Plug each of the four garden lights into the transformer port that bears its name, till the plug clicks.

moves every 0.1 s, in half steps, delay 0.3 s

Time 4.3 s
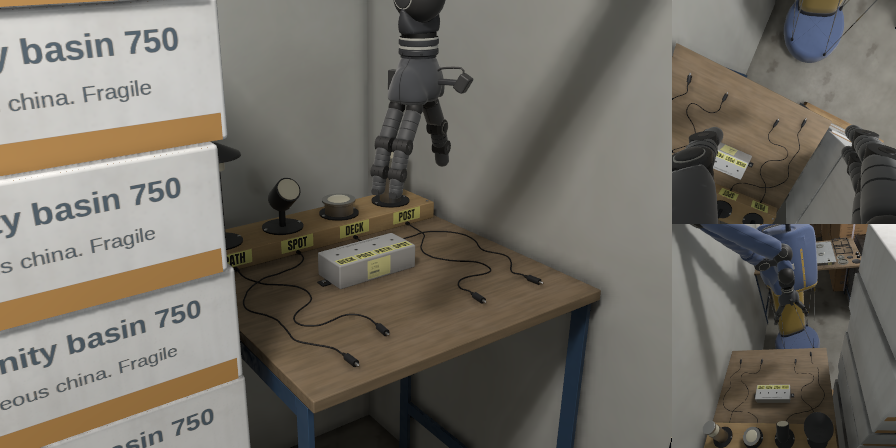C521 R531579523499600500443499418152t500408677i515590678m485590678e633450541

B496505502
B500514508
B500529517
B499544525
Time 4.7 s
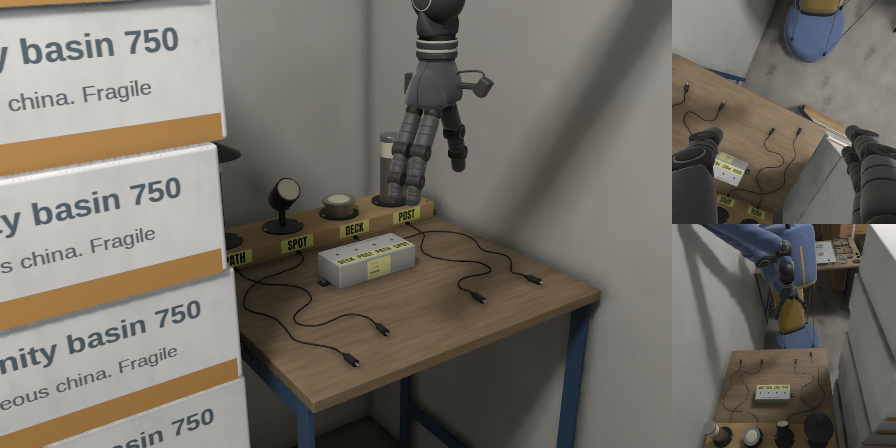C521 R535579516499600499444499417152t500408677i515590678m485590678e638450532

B499553530
B499554530
B499549528
B500539522
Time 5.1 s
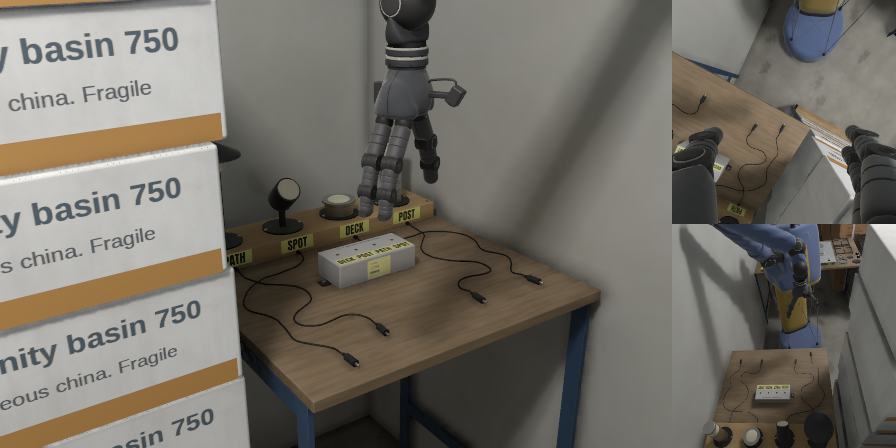C521 R520579500499600499448499414152t500408677i515590678m485590678e625450523

B500524514
hold
hold
B500501501
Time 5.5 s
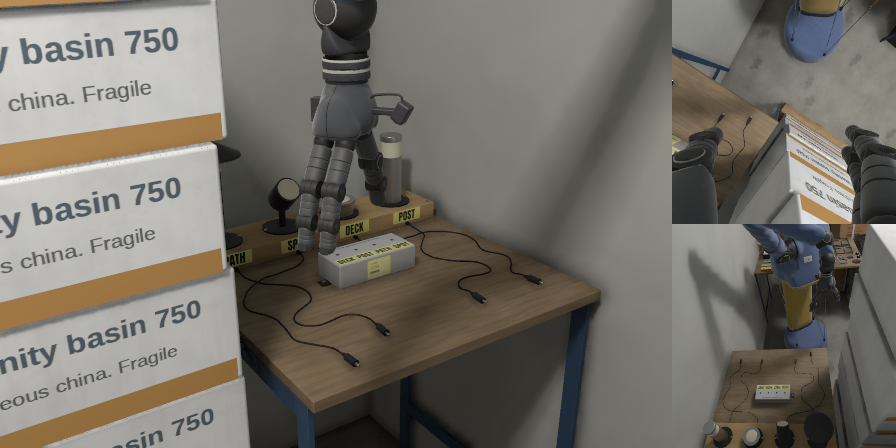C521 R501579474500600500455500411152t500408677i515590678m485590678e604450505

B500503501
B500504502
B500504502
B500505503
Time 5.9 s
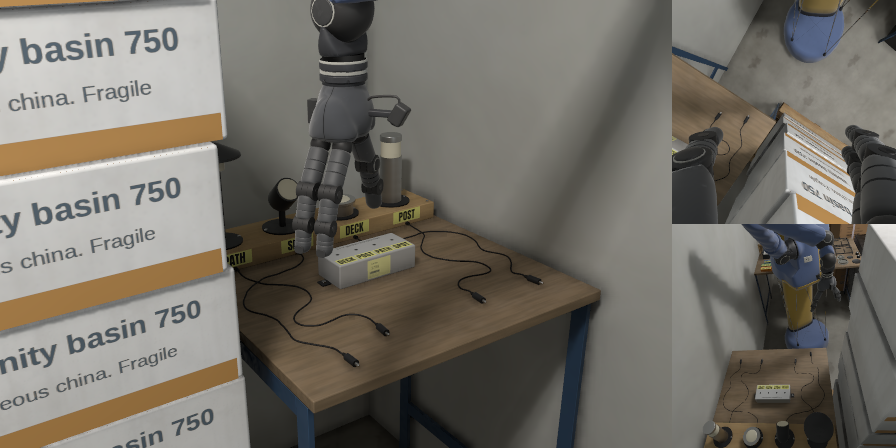C521 R501579474499600499455499411152t500408677i515590678m485590678e601450502

B500506503
B500507504
B500507504
B500508505
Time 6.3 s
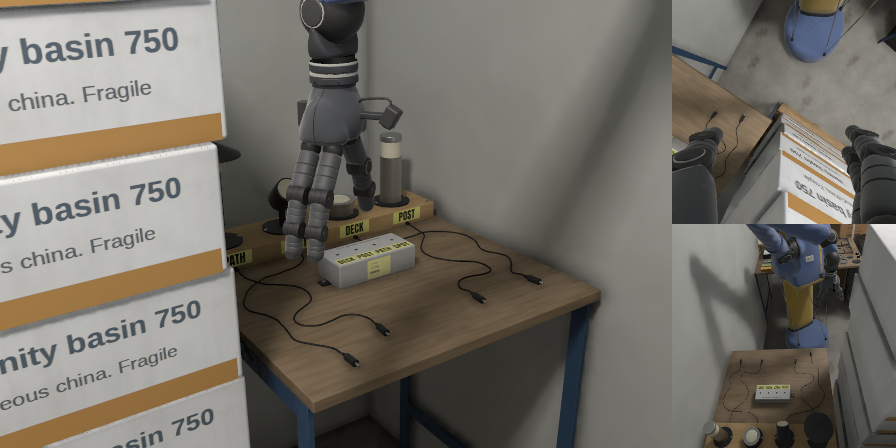C521 R498579470499600499456499410152t500408677i515590678m485590678e598450500

B500509505
B500510506
B500510506
B500511506
